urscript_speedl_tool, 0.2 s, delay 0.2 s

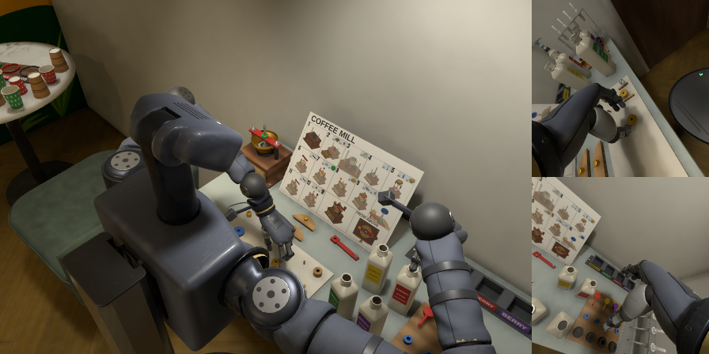R 343 799 590, 0 100 0, 70 0 71, 96, tips 15 -12 123, 21 106 124, 4 106 125, -13 107 122, -28 104 102. L 16 1074 789, 0 100 0, -70 0 71, 36, tips 15 -21 125, 24 -72 125, 6 -73 126, -10 -40 66, -21 -40 59. Base. Camera 1939, -1 70 72, 100 1 0

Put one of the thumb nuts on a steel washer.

speedl(in_tool([0.000, 0.000, 0.000, 0.00, 0.00, 0.00]), a=5) # right
rq_move(0) # right
set_thumb([0.000, 0.000, 0.000]) # right
set_index([0.000, 0.000, 0.000]) # right
set_middle([0.000, 0.000, 0.000]) # right
set_ring([0.000, 0.000, 0.000]) # right
set_little([0.000, 0.000, 0.000]) # right
speedl(in_tool([0.000, 0.000, 0.016, 0.00, 0.00, 0.00]), a=5) # left
rq_move(160) # left
set_thumb([0.000, 0.000, 0.000]) # left
set_index([0.000, 0.000, 0.000]) # left
set_middle([0.000, 0.000, 0.000]) # left
set_ring([0.000, 0.000, 0.000]) # left
set_little([0.000, 0.000, 0.000]) # left
set_base([0.000, 0.000, 0.00])
